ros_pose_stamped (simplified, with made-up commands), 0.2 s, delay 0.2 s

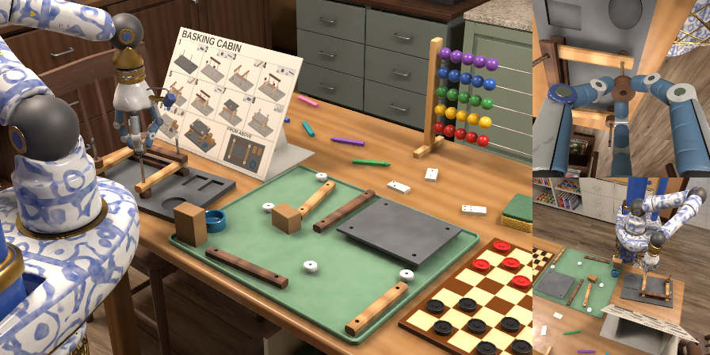R 397 58 147, -1 -1 -100, -86 51 1, 22, tips 0 -17 146, 17 10 146, -17 10 146. Base. Camera -786 -801 840, 79 37 -48, 41 -91 -4
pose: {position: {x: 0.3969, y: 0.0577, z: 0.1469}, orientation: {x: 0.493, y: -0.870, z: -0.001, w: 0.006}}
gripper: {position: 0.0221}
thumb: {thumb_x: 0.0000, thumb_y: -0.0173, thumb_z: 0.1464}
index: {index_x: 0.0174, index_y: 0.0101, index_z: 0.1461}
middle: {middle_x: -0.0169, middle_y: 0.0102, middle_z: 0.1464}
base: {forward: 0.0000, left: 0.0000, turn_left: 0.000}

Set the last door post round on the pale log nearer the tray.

pose: {position: {x: 0.3968, y: 0.0580, z: 0.1407}, orientation: {x: 0.493, y: -0.870, z: 0.000, w: 0.006}}
gripper: {position: 0.0071}
thumb: {thumb_x: 0.0000, thumb_y: -0.0122, thumb_z: 0.1444}
index: {index_x: 0.0103, index_y: 0.0055, index_z: 0.1431}
middle: {middle_x: -0.0099, middle_y: 0.0052, middle_z: 0.1434}
